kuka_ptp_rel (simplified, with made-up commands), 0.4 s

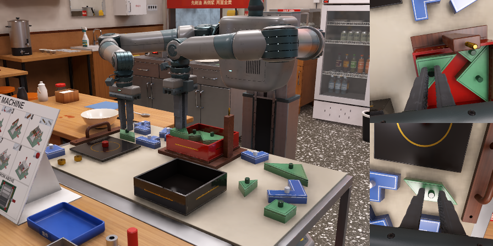R joints 84 55 -92 118 -96 86 -118, 526 -291 58, 0 0 -100, 1 -100 0, 27. L joints 95 16 -96 106 -87 84 0, 528 -11 119, 0 1 -100, -100 0 0, 13. Torso joints 680. Base. Camera 1533 827 517, -74 -61 -29, -63 78 -1

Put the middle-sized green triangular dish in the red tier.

R: PTP_REL {A1 -0.63, A2 -0.13, A3 -0.23, A4 -0.34, A5 -0.67, A6 -0.53, A7 -0.14}
L: PTP_REL {A1 -2.58, A2 -0.55, A3 -2.39, A4 -1.01, A5 -2.71, A6 -2.57, A7 -0.23}
L: GRIP(0.2)
SET_torso({t1 1.9})
